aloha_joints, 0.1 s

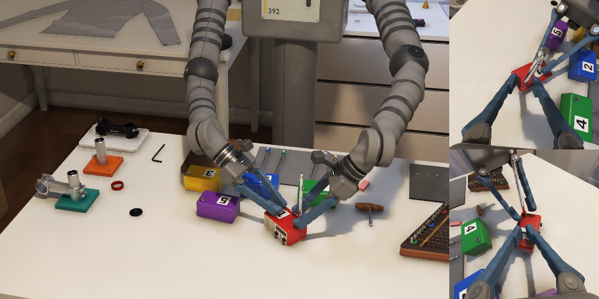R joints 50 -2 -30 47 -130 71 -83, 707 100 68, 23 79 -56, 96 -28 0, 9. L joints 69 24 -72 39 -93 78 -95, 730 160 70, 16 -62 -77, -97 -25 0, 33. Camera 1902 357 1002, -81 -26 -53, -29 96 -4
[1.205, 0.422, -1.248, 0.688, -1.617, 1.355, -1.666, 0.27, 0.869, -0.028, -0.522, 0.817, -2.277, 1.241, -1.448, 0.07]

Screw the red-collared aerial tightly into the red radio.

[1.205, 0.418, -1.248, 0.678, -1.617, 1.356, -1.668, 0.28, 0.869, -0.039, -0.521, 0.780, -2.276, 1.227, -1.467, 0.08]
